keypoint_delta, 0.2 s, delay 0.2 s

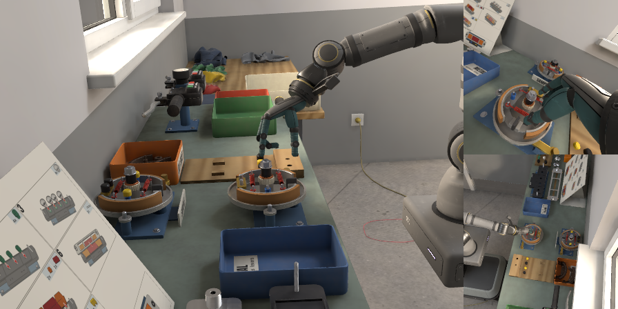R 75 343 970, -5 91 -41, -100 -7 -3, 39, tips 12 8 107, 14 74 108, 4 44 89. Base. Camera 463, -2 34 94, 100 5 0

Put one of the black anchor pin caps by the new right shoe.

R500500500542503501458497499t500482497i506515496m501545516
